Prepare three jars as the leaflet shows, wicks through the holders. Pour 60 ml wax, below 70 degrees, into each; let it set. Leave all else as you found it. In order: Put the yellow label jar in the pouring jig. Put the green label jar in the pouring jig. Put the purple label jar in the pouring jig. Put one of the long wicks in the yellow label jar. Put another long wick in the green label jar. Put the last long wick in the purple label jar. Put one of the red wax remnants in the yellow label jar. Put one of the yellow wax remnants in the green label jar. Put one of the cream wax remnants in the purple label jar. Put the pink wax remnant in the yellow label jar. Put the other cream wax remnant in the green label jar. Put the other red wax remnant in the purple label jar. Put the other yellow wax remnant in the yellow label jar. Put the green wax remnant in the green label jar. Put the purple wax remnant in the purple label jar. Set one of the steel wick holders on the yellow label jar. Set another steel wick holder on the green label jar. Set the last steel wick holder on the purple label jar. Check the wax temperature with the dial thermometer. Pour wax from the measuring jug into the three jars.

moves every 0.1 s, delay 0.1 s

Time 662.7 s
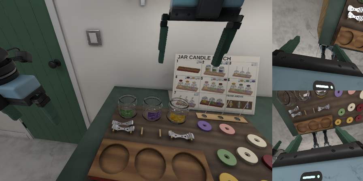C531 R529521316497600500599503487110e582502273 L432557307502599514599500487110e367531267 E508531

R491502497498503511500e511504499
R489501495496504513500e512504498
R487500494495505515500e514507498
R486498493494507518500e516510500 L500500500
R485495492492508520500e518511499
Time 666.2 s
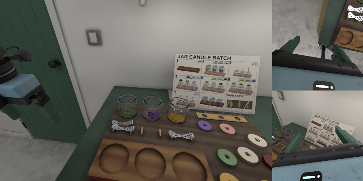C531 R594524318474523594589467533110e643545207 L432556307502599514599500487110e367531267 E508531

R511548461469512511500e497494477
R512541460471512508500e497492480
R512534462474512505500e497493483
R513528464477512503500
R514521466480511502500
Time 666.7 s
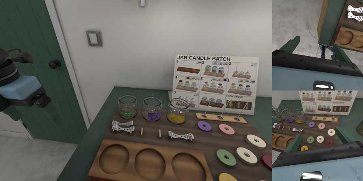C531 R601549297485567573598500519110e642543195 L433557307502599514599500487110e367531268 E508531

R515515469483510501500
R515512472485509499500
R514508475486508498500
R513506477488507499500
R511504480489507499500e499495495
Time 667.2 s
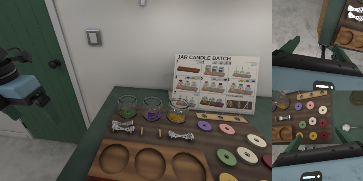C531 R608557281497586551600504500110e641540189 L432556307502599514599500487110e367531268 E508531

R510502482491506498500
R508502485493505498500
R507501488494504499500
R505501491496503499500
R503500494497502500500
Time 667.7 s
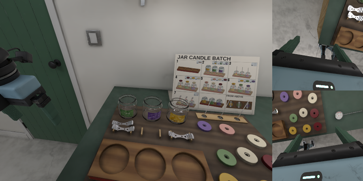C531 R613559271503593537599501489110e640538187 L433557307502599514599500487110e367531268 E508531

R501500497498501500500
hold
hold
hold
E496502
E477511
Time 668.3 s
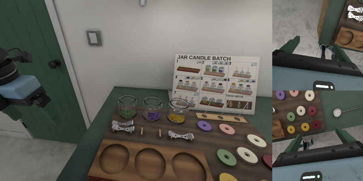C531 R614559270504594534599500487110e640538187 L432557307502599514599500487110e367531267 E508531

E448524
E423536
E415540
E430533
hold
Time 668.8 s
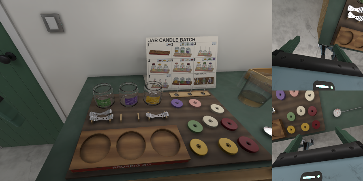C537 R606554290497594534600500508110e649533215 L421552288499599514600500509110e365526235 E492539

hold
hold
hold
hold
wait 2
R489502506
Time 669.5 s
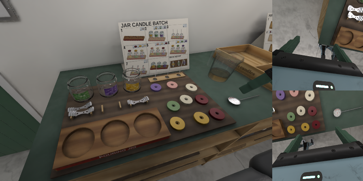C543 R590554313490594533596500527110e647533248 L409552276496599514596500528110e364526213 E484542

R477503513499500500500
R466505519497500499500
R461505522497500499500e471532574
R457505524497500499500e465523567
R455504524498500499500e462509557
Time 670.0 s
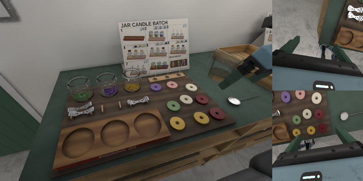C542 R580551321491595530596500528110e642539273 L411547274496599514596500528110e367522211 E484542

R454505524498500499500e464498546
R455505525497500499500e467489537
R455505525497500499500e466484533
R455505525498500499500e467482528
R454505525498500499500e466479525
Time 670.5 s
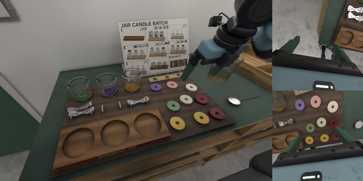C543 R553558334493597525596500527110e620542297 L409552276496599514596500528110e364526213 E484542

R455504525498500500500e464484523
R455505525498500500500e459492523
R455506525498499500497e455497522
R455506525498499500500e454498519
R455506525498500500500e452497516
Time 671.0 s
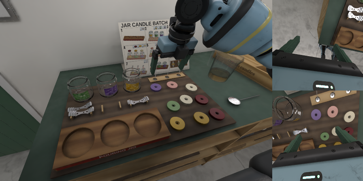C542 R531556347495598520596499528107e600530310 L411547274496599514596500528110e367522211 E484542

R455505525498500500500
R455506526498500500500
R455507526497500500500
R456506525497500500500
R465508519
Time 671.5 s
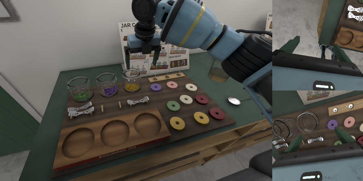C543 R505563361497599515596499527107e570533316 L409552276496599514596500528110e364526213 E484542

R478512513
R490510507500500501500
hold
hold
hold
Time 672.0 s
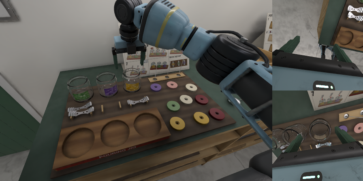C543 R494567367497599513596500527107e555533316 L409552276496599514596500528110e364526213 E484542

R505510497
R509520494
R508524495
R503520498e509509501
R500512499
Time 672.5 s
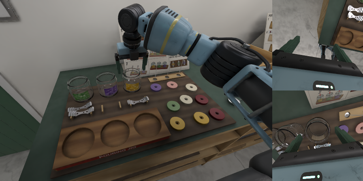C543 R496574366496599514596500527107e560538317 L409552276496599514596500528110e364526213 E484542

R499504500
hold
R500500500500499500461
hold
hold
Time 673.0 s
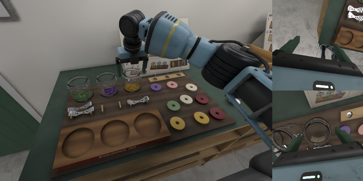C542 R499572365496599514596500528105e564534317 L411547274496599514596500528110e367522211 E484542

hold
hold
hold
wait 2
R500488500
R500474499
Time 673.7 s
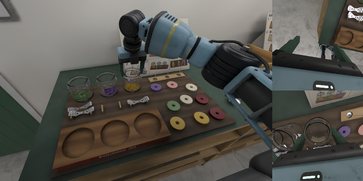C542 R499572365496599514596500529082e564534317 L411547274496599514596500528110e367522211 E484542

R495460493
R492454486500499500500
R489452481500498500500
R487457477500498500500e491473494
R483465471500498500500e495471492
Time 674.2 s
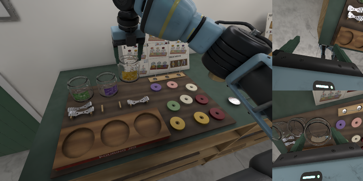C542 R495550358496599513595500531082e560524315 L411547274496599514596500528110e367522211 E484542

R480473466500497500500e494472492
R477489461500496500500e496482494
R476503458500496500500e496493497
R476512457500496500500e493503500
R475513457500496500500e490503499
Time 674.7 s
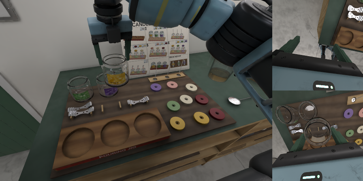C542 R484544338495599514593499536082e557513312 L411547274496599514596500528110e367522211 E484542

R475513457499496500500
R476514457499496500500
R475514458500496501500
R475514458500496500500
R475514457500496500500
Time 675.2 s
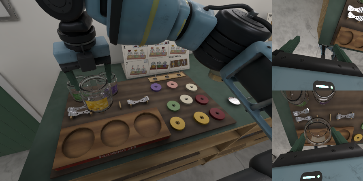C542 R471551315494599513590500543082e549516311 L411547274496599514596500528110e367521211 E484542

R476514457500496500500
R476513458499496500500e475500491
R477514460499496500500
R484515471
R491517484
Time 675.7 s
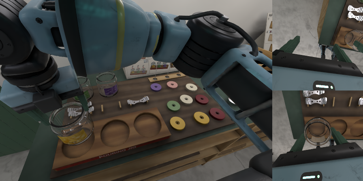C542 R458559293493599512587500549082e536517307 L411547274496599514596500528110e367521211 E484542

R497510495500499500500
hold
hold
hold
R503503500500504500500
R505507500500507500500
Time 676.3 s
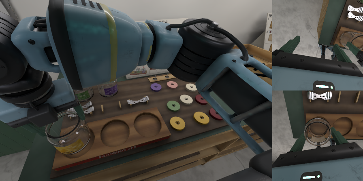C542 R457563291493599512587500550082e533519306 L411547274496599514596500528110e367521211 E484542

R504510499500506500500
R502511499500503500500
R501511500
R501510500500501500500
R500506500
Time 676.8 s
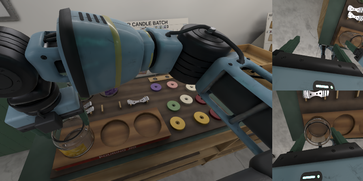C542 R458568291494599513590500543082e534522307 L411547274496599514596500528110e367521211 E484542

R500502500
hold
hold
R500502500500500500516
hold
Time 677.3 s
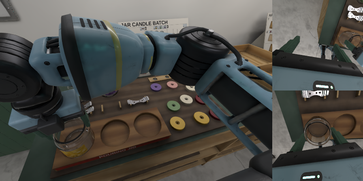C542 R458570291494599513591500542083e534523308 L411547274496599514596500528110e367521211 E484542

hold
hold
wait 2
R501487501
R504475502
R518473505499501500500
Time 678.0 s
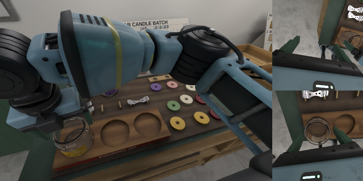C542 R459566291494599513591500543098e534522307 L411547274496599514596500528110e367521211 E484542

R534479509e533489510 L501500502
R545486512498502499500e541492512 L505502513
R549492513498502499500 L510504526
R550496513498502499500 L514507538
R551497513498502499500 L517508547
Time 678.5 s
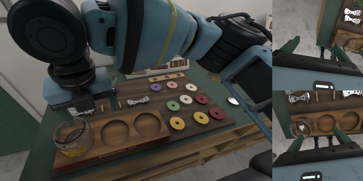C543 R476563297495599511592500539098e548523313 L411553283496599514596500528110e365525218 E484542

R551496513498502499500 L519508550
R550496513498502499500e551500500 L519508550
R550495513498502498500e553490494 L518508550
R550495513498502498500e552493491 L518508549501500500497
R550495513498502499500e552500489 L518508550
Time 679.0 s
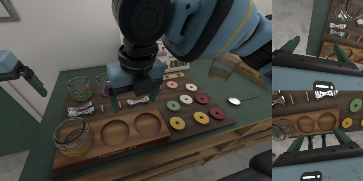C542 R506556303497600508593500537098e578518314 L424553308496599513596500529110e378519239 E484542

R549496513498502499500 L518508550
R550495513499502499500 L519508551
R550495513498502499500 L519508550
R550495513498502499500 L518508550
R549496513498502499500 L517508548
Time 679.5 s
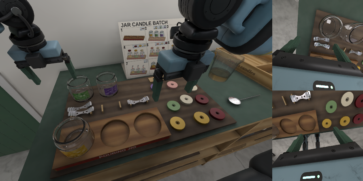C542 R533553310498600504594501533098e605521306 L434557335496599513596500529107e396519260 E484542

R550496513498502499500e538507476 L513510537
R550496513498502499500e535507475 L508512523500501501500
R549495512499502499500e530506475 L503508511
R547496511499502499500 L501503504501500500500
R539496510499502499500
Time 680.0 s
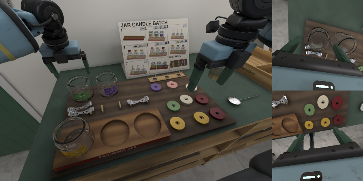C542 R559551317499600501596501530098e625525294 L438562349496599513596501528107e412522271 E484542

R529497507
R515498504
hold
hold
hold
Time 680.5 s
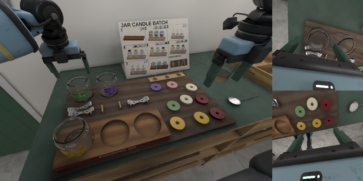C542 R569550320499600500596500528098e631528287 L439562349496599514596500528107e412522271 E484542

L502510498
L504521497
L503525498
L501520500
L501511499
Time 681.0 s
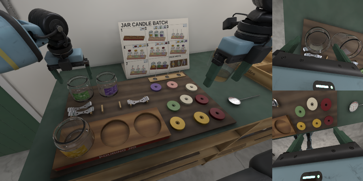C542 R569550320500600500596500528098e631528288 L440570348496599514596500528107e410525271 E484542

L500504499
L500500500
L500500500500500500461
hold
hold
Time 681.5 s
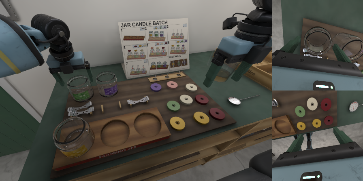C542 R569550320500600500596500528098e631528288 L440572348496599514596500528100e409527271 E484542

hold
hold
hold
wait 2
L500487501
L500473501
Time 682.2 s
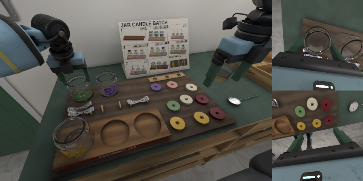C542 R569550320500600500596500528098e631528288 L440571348496599514596500528082e409527271 E484542

R501500500 L500459500
L501452499
L504449496500500500500e513472499
L509453491e510473496
L517465480500501500500e499481493
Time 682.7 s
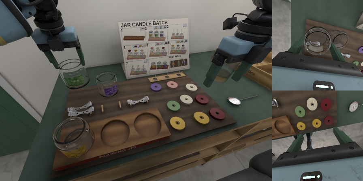C542 R570550320500600500596500528098e631528287 L441549347496599513596500528082e414516270 E484542

L526478470500502500500e491487491
L531489464e487492490
L533496462500501500500e489494492
L535500461500502500500e492495494
L534500462
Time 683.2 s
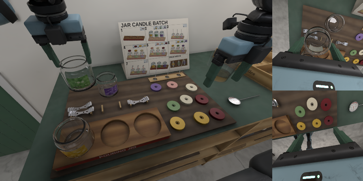C542 R570550320500600500596500528098e631528287 L456540330496599514597500526082e411509266 E484542

L534500462499502499500
L534500461499502499500
L534501462500502500500
L534503462500502500500
L532512464e508496502
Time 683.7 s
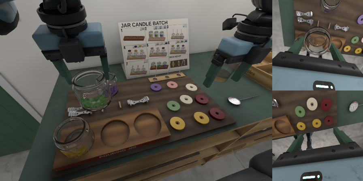C543 R567555320500600500596500528098e629532287 L472545311497599514598500521082e408512267 E484542

L527522469499501500500
L517535481
L507543492500501499500
L501539498
L500528500
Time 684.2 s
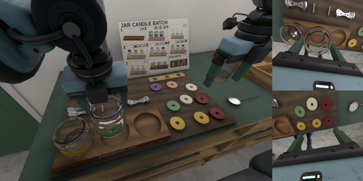C542 R570550320500600500596500528098e631528287 L484557299497599514598500520082e412511268 E484542

L500515500
hold
hold
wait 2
L504506499
L507513498
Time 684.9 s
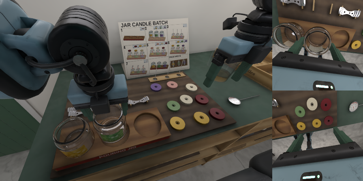C542 R570550320500600500596500528098e631528287 L484563299497599514598500520082e412515269 E484542

L506516498e506504504
L502514500e502504502
L500508500e500504501
Le499502500
hold
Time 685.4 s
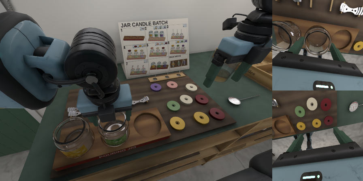C542 R570550320500600500596500528098e631528287 L486569299497599514598500520082e413518270 E484542

hold
L500501500499500500516
hold
hold
hold
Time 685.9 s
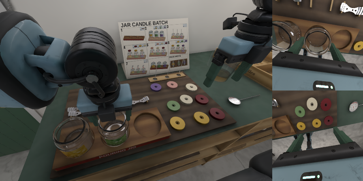C542 R570550320500600500596500528098e631528287 L486569299497599514598500520082e413517270 E484542

hold
hold
hold
hold
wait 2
L499487501
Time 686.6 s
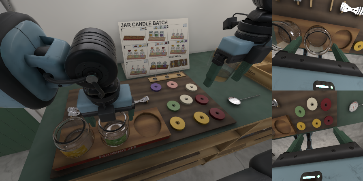C542 R570550320500600500596500528098e631528287 L486570299497599513598500520098e413518270 E484542

L498475506
L494477523501499500500
L488486539500498500503
L485494549
L484498550500498500500e511502506
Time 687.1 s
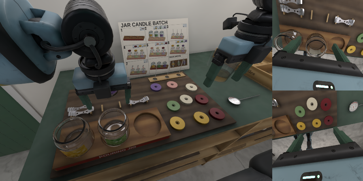C542 R570550320500600500596500528098e631528288 L482560310497599513598500522101e414515270 E484542

L484500551e512503506
L485499551501498501503e517502507
L485499551501498501500
L485499551501498500500
L486500547501498500500
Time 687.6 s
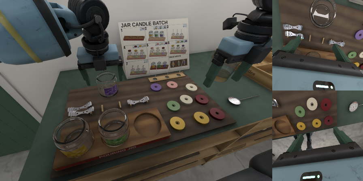C542 R570550320500600500596500528098e631528287 L474560337497599513597500525104e422517274 E484542

L487500542
L490501536501499501500
L492505527501499501503
L495508518
L497506509
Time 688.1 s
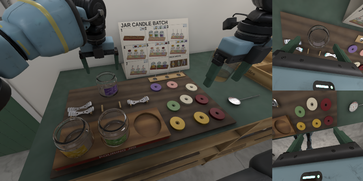C542 R570550320500600500596500528098e631528287 L468561356496599513596500528107e439520278 E484542

L500502503
hold
L501499500500500500500
hold
hold
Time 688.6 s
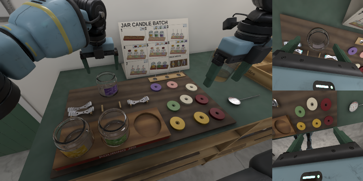C542 R570550320500600500596500528098e631528287 L467562357496599513596500528107e442521279 E484542

hold
L502511498
L505521497
L503524498
L501520499
L500512499
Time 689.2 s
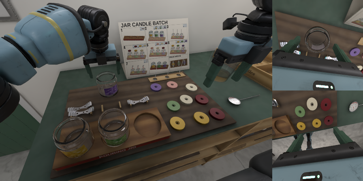C542 R570550320500600500596500528098e631528287 L469569356496599513596500528107e439524279 E484542

hold
L500500500500499499500
L500500500500499499461
L499500500500500500500
hold
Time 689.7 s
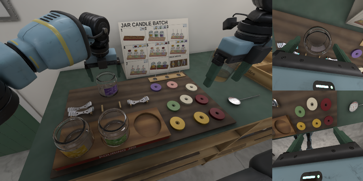C542 R570550320500600500596500528098e631528287 L469572356496599513596500529105e438526279 E484542

hold
hold
hold
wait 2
L501486500
L503473497
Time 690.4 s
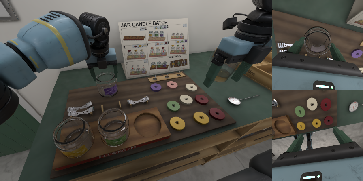C542 R570550320500600500596500528098e631528287 L469572356496599513596500528082e438526279 E484542

L512466487500502500500
L522467475500504500500
L528471468501506500500
L531475465500506500500
L533478463500506500500
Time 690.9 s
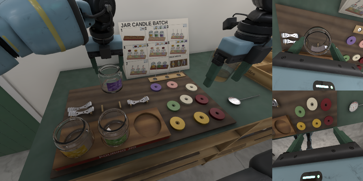C542 R570550320500600500596500528098e631528287 L478556345497599514598500522082e435517277 E484542

L534479463500506500500
L534479463500506500500
L533478463499506499500
L533480463499506499500
L534485463500507500500e511486496
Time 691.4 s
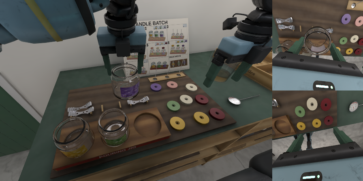C542 R570550320500600500596500528098e631528287 L496545326499599514599500511082e435510275 E484542

L531502465500506500500e509494499
L527520469500505500500e505504502
L522535475499504500500e504512505
L518541480499504500500
L511537487
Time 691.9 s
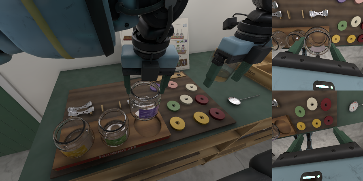C542 R570550320500600500596500528098e631528287 L511553310500599514600500502082e439509275 E484542

L506528493
L502515497
hold
L500499500
hold
L500501500
L501507500
